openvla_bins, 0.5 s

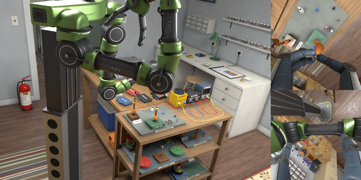R -40 -220 922, -43 77 47, 86 51 -4, 126, tips 0 -75 145, 12 74 147, -12 74 147. L 162 67 1711, -7 86 50, 87 30 -40, 1, tips 0 10 129, 12 -9 131, -12 -8 131. Base. Camera 1884, 8 -90 -44

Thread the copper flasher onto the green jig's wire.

128 128 128 128 128 128 255 128 128 128 128 128 128 128 128 128 126 159 143 128 128 128 0 128 128 128 128 128 128 128 128 128 128 128 128
